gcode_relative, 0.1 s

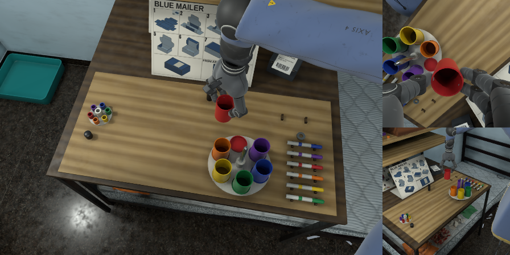R 717 -301 1049, 1 1 -100, 86 52 2, 46, tips 0 -34 176, 15 33 178, -15 34 178. Base. Camera 268 -207 1797, 44 1 -90, 0 -100 -1

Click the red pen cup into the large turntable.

G91 G1 X-12.1 Y-20.6 Z-10.2 A0.2 B-0.1 C-2.0 S30.7
